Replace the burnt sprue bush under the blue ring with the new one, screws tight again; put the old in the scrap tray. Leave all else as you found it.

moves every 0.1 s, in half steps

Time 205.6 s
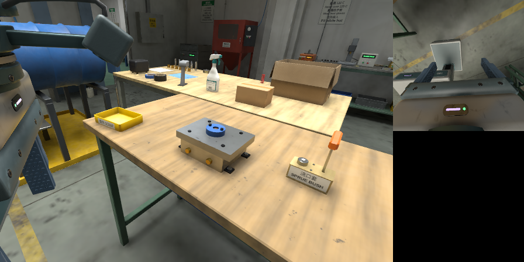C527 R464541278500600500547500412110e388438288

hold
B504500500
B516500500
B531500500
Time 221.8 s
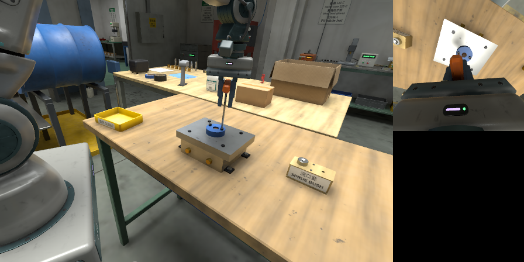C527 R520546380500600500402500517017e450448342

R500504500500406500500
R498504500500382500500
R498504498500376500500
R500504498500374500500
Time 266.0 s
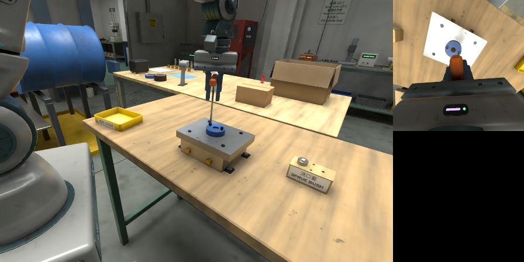C527 R511544386500600500402500517017e448446338

R500510500
R500512500500494502500
R500508500500452502500
R500504500500406500500
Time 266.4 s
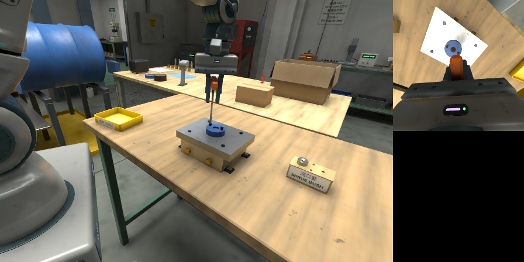C527 R511545387500600500400500505017e450447338

R500502500500380500500
R500502500500376500500
R500502498500376500500
R500502498500376500500
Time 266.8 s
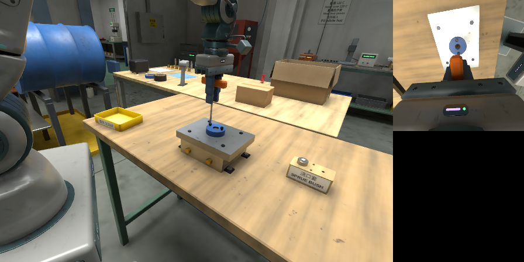C527 R511545387500600500432500427017e451446336

R500502498500376500500
R502502498500376500500
R502502498500376500500
R502502500498376500500
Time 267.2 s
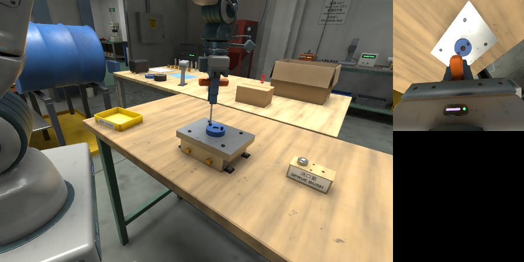C527 R511545387500600501524501403017e453446333

R502502500498376500500
R502502500500376500500
R500502498500376500500
R500502498500376500500
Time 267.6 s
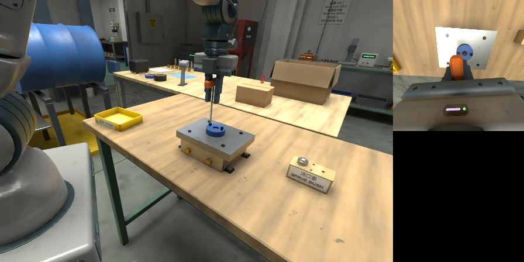C527 R511545387500600500585500447017e456447330

R502502500500374500500
R502502500500374500500
R502502500500376500500e520504480
R500502500500376500500
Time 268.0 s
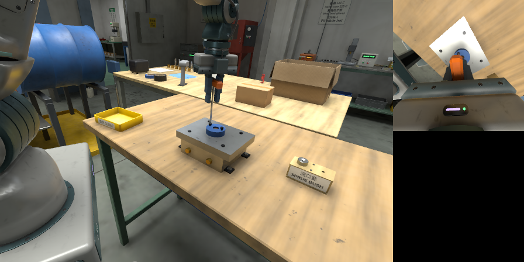C527 R511545387500600500590500543017e459447327

R502502498500376500500
R502502498500376500500
R500502498500376500500
R500502500500376500500
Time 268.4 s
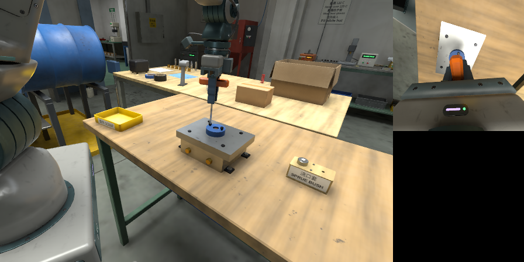C527 R511545387500600500534500594017e463449323

R500502500500376500500
R502502500500384500500
R502502498500424500500
hold
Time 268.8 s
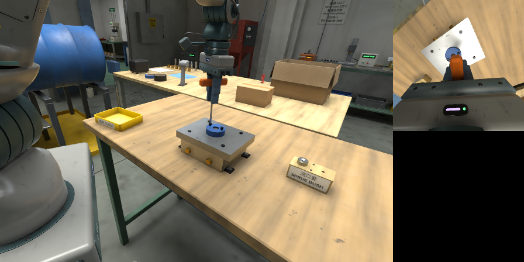C527 R511545387500600500458500591017e467450320

hold
R500502500500500500500
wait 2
R500494500
R500488500500510500500
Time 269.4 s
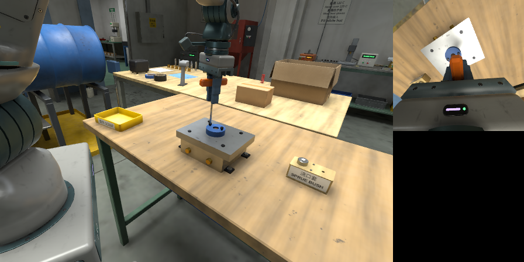C527 R511545387500600500458500591017e467450320

R500488500500550500500
R500494500500594500500
R500498500498618500500
R500498500498624498500
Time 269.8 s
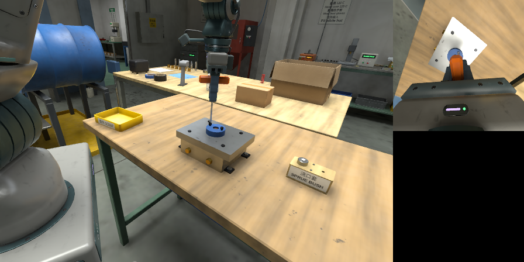C527 R511543386500600500512500599017e463448322

R500500500500624498500
R500498500500624498500
R500498498500624500500
R500500500500624500500
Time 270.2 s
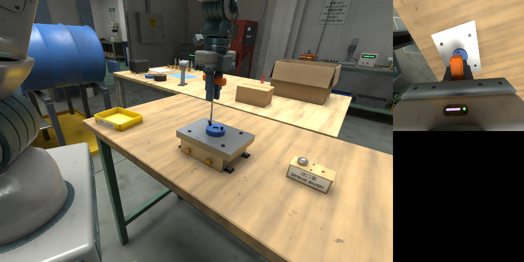C527 R511543386500600500578500562017e459447326

R500500500500624500500
R500500500500624500500
R500500500500624500500
R500500500500624500500
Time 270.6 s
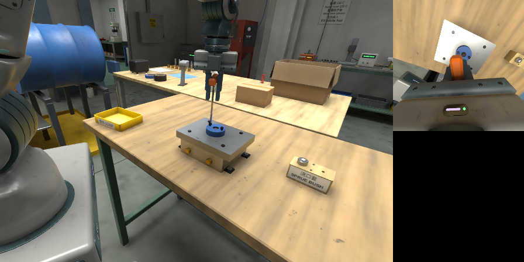C527 R511543386500600500598500479017e456447329

R500500500500624500500
R500498500500624500500
R500498500500624500500
R500500500500624500500
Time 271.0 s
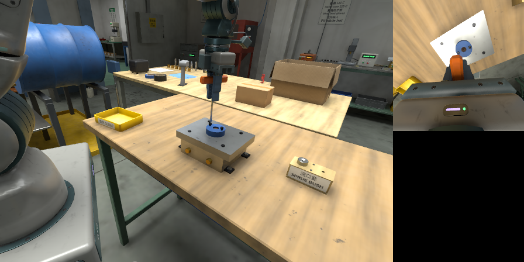C527 R511543387500600500535500406017e454446332

R500500500500624500500
R500500500500624500500
R500498500500624500500
R500498500500624500500
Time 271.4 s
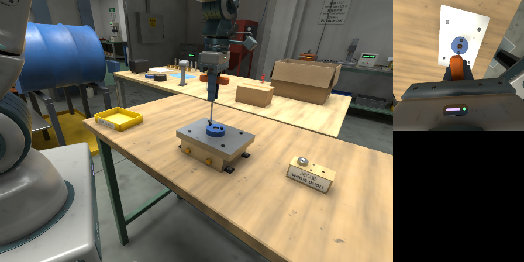C527 R511543387500600500450500413017e451446335

R502500498500624500500
R500500498500624500500
R500500500498624500500e495500507
R500500500498616500500
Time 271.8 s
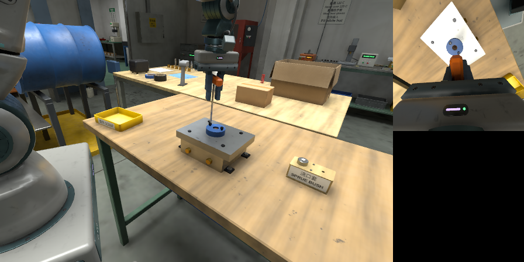C527 R511543386500600500404500473017e449446337

R502500500500576500500
hold
hold
R500500500500500500500
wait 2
